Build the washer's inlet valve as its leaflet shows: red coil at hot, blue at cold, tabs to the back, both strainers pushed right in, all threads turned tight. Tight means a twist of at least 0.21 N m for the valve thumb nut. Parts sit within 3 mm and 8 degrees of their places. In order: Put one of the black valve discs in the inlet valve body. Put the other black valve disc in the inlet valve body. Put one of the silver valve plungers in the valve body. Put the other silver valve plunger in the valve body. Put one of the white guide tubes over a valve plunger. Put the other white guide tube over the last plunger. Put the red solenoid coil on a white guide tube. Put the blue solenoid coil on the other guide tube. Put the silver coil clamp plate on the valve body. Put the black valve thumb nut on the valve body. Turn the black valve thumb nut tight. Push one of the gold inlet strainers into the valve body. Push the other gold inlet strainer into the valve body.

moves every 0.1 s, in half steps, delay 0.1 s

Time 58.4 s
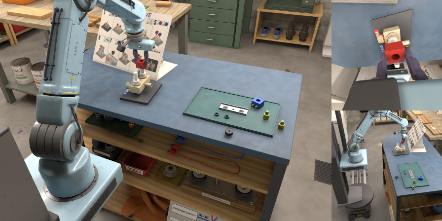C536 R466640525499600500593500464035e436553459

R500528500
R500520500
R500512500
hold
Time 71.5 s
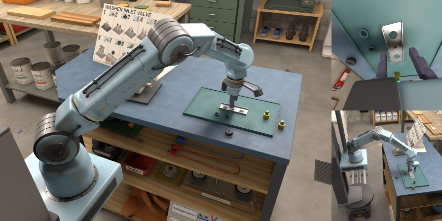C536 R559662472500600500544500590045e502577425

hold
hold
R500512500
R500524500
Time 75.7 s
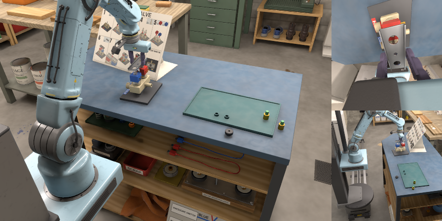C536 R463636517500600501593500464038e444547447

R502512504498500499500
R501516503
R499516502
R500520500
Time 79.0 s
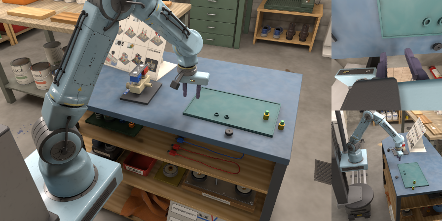C536 R518649470500600501596500471037e468548429

R575524435500498500500
R578526434500498500500
R576526433500498500500
R567530440500498500500
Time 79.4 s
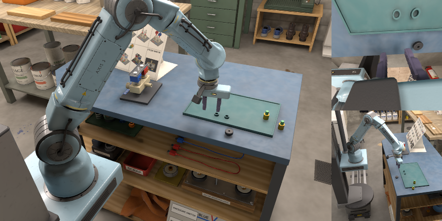C536 R534654455500600500596500472037e479553424

R557536450500498500500e547532474
R540536468e539528481
R521528484
R506516494
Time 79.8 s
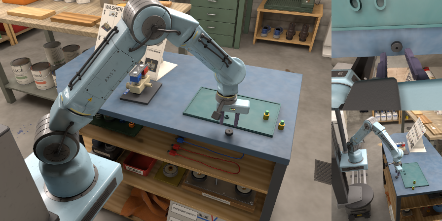C536 R547661444500600500596500474037e489560418

R501508498
hold
hold
hold
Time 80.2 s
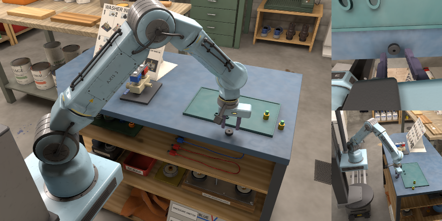C536 R548664443500600500596500474037e490561418

R501512498
R502524497
R502526497
R501520498500500500463
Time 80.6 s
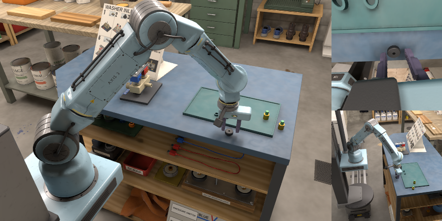C536 R548667443500600500596500474037e492562418

R500512500
hold
hold
hold
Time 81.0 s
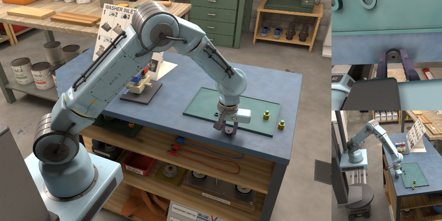C536 R548669443500600500596500474027e493564419

hold
R500498500
R499484502
R494468506500498500500
R474454524500484500500
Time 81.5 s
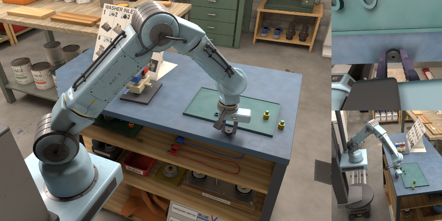C536 R548668443500600500596500474027e492563419

R451450545500468500500
R436452558500454500500
R433462560500444500500
R436472558499440502500
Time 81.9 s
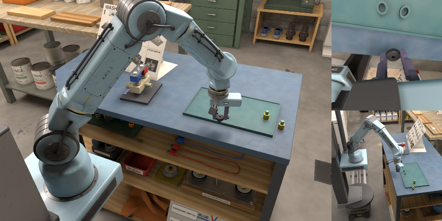C536 R539657452500600500600500496027e484556420

R437474556499438502500
R442476552500438500500
R446476550500438500500
R447478548500438500500
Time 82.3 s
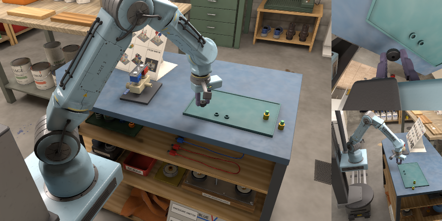C536 R525652464501600500591500541027e477551421

R447478548502436501500
R448480546502438501500
R451480545500440500500
R450478547500438500500
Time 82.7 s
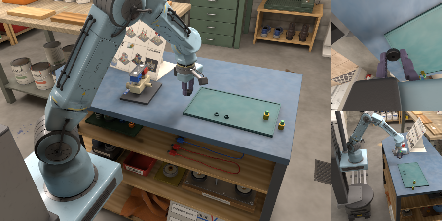C536 R513647474501600500562499579027e472548422

R450478547500438500500
R450480547500440500500
R447480548499438502500
R447478548500438500500
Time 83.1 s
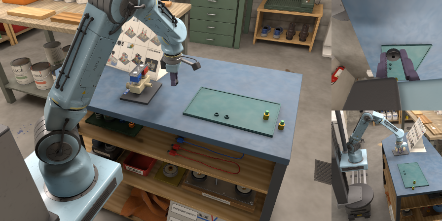C536 R502642484501600500519499598027e469547424

R446478550502440501500
R443478550502438501500
R441478554500438500500
R435474560500440500500
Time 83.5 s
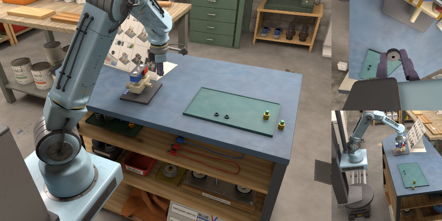C536 R490637495501600501471499596027e467547427

R432476562499442502500
R434484559500452500500
R441494554500464500500
R461508535500480500500
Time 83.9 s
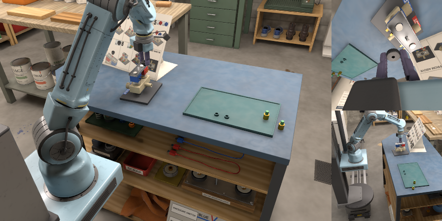C536 R477633507500600501437499578027e466549434

R481516517
R493512505
hold
hold
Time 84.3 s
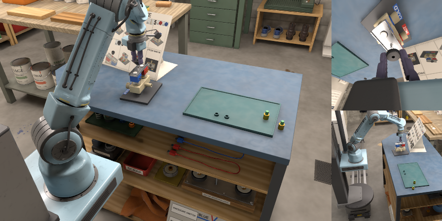C536 R470635513501600501428500569027e466551438

hold
hold
R499508497
R499518497
R499522497
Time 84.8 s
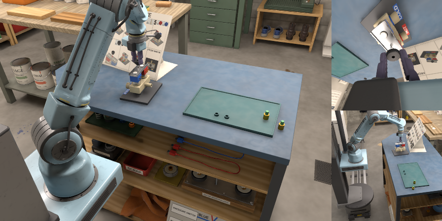C536 R470635513501600501428500569027e466551438

R500520500499498502500
R500516500
R500512500500500500500
R500506500
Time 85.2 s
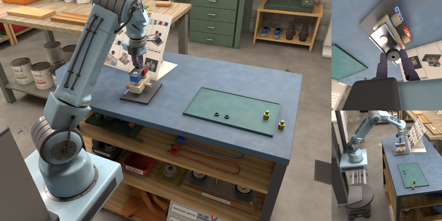C536 R470639513500600501427499569027e467552440

hold
hold
R497504498500528500500
R494504494500558500500
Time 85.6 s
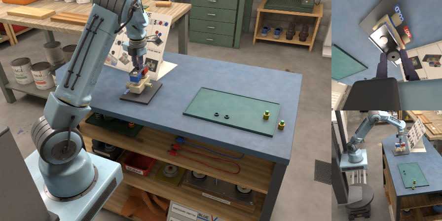C536 R470640513500600501429499571027e467552440

R491504495498580499500
R489504496498596499500
R488504497500604500500
R487502499500606500500
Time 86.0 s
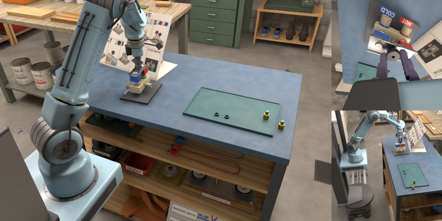C536 R468640512501600501485499599027e462550441

R487502502498606499500e473494510
R488502505498606499500
R490502506500608500500
R491502508500610500500
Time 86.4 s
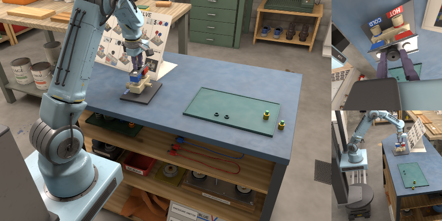C536 R465640513501600500560499580027e456548443

R492502509500610500500
R494502510500610500500
R497502510498612499500
R500502512498612499500
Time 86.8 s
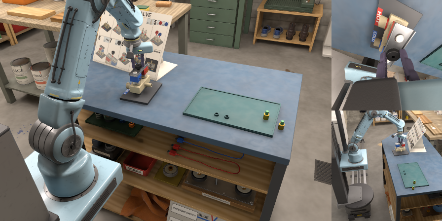C536 R464640515500600500600500510027e449548446

R503502511500610500500
R504502509500610500500
R507502508498612499500
R508502507498612499500
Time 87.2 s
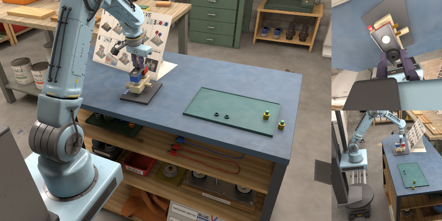C536 R465640518499600500574500433027e444549450

R510500503500612500500
R511500502501612498500
R510500499498610499500
R511500497500612500500
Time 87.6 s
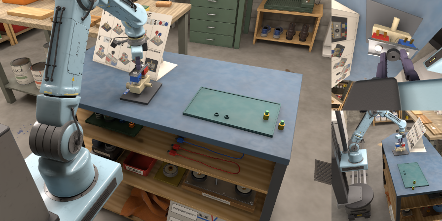C536 R468640519499600500501500400027e440550453

R510500494500612500500
R509500492500610500500
R506500490500612500500e479500504
R505500487500610500500
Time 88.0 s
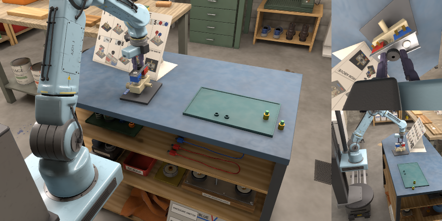C536 R470640518499600501426500433027e434550456

R503498488500610500500
R501498487498610499500
R498498487499600497500
R497498489501582498513
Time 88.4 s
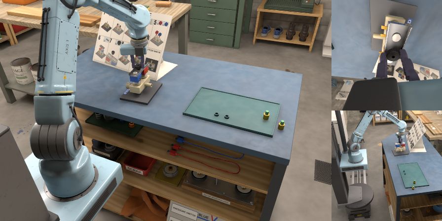C536 R471640515499600501400499508027e429551457

R498498492501554498500
R498498496500522500500
hold
R500500500
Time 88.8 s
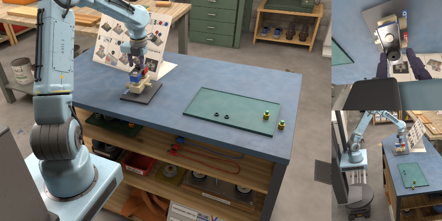C536 R470640514500600501409499541040e425551458

R502500501500488500500
R506500501500474500500
R508500507500444500500
R506500513500410500500
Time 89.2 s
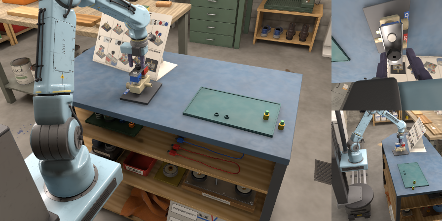C536 R471640514500600501404499527040e426551458

R503502515500390500500
R497500517499388502500
R493500517499386502500
R489500515500386500500
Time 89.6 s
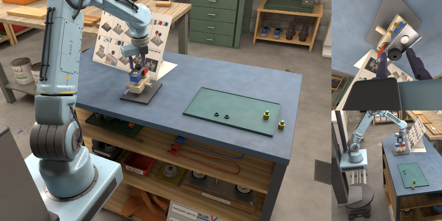C536 R471640517499600501415500448040e433551457

R486500513500386500500
R483500509499386502500
R484500504499386502500
R484500500500386500500
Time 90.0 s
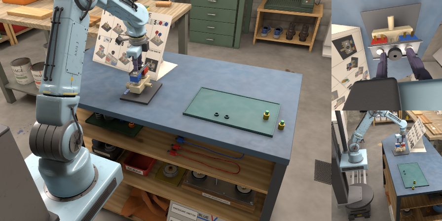C536 R468640520499600500485500401040e438550455

R481500496500386500500
R483502493500386500500
R485500489500386500500
R488500489499386502500
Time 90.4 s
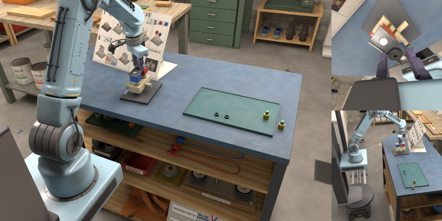C536 R465640519500600500565500424040e442549452

R492500486499386502500
R496500484500390500500
R497500482500392500500
R500500484500392500500e529496478
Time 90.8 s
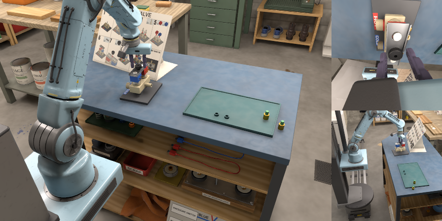C536 R463640515500600499600500500040e447548448

R506500485499392502500
R509500484499392502500
R510500487500392500500
R513500489502396501500
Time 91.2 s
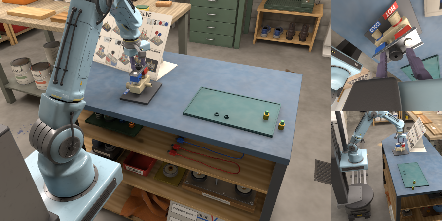C536 R464640512501600499568500574040e453548444

R516500493501396503500
R518500497499394502500
R516500500500398500500
R514500504500398500500
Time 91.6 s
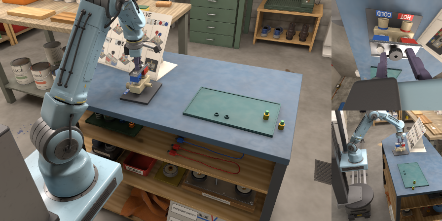C536 R467640511501600500495500600040e460549440

R515502506500398500500
R510500506500418500500
R506500506499442502500
R502500504499470502500
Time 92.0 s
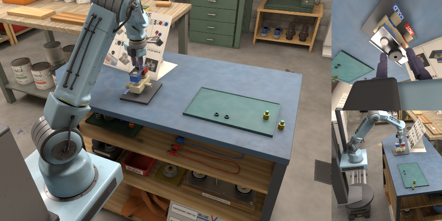C536 R470640512501600501438500578040e466551439

R502502501500490500500
R500500500
hold
hold
R499500502
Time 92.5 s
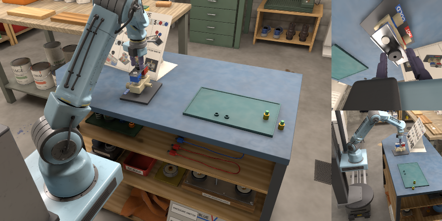C536 R470640512501600501427500569040e468552439

R497502505500500500460
R497502505
hold
hold
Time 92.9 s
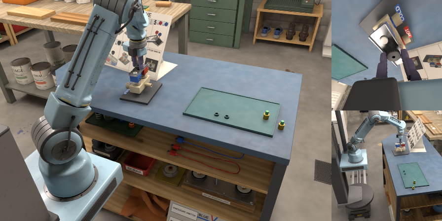C536 R470640513501600501427500569028e468553440

hold
hold
R500500500500502500500
R498500499500522500500
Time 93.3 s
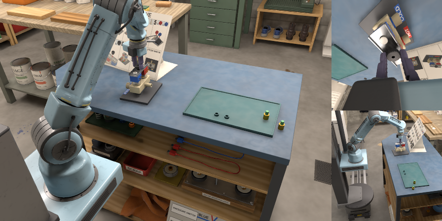C536 R470640513501600501427500569027e468553440

R495500497500550500500
R493500496500574500500
R490500497500594500500
R488500497500604500500
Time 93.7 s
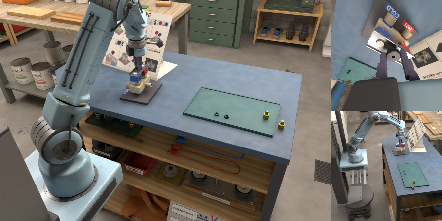C536 R469640512500600500463500593027e464551440

R488500500501604498500
R487500502501602498500
R488500505500604500500
R490500506500606500500
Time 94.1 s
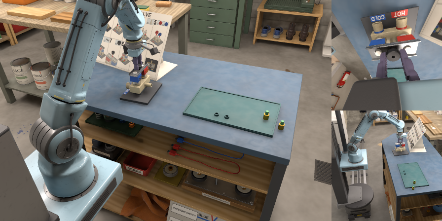C536 R466640512501600500540500592027e457549442

R491500508501608498500
R492500509499608497500e479500513
R494500510500610500500e480502514
R497500512500610500500e477502516
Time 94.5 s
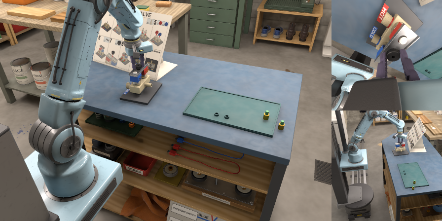C536 R464640514500600499594500533027e451548445

R500500512498608499500
R503500511499610497500
R506500510499612497500
R507500508499610497500
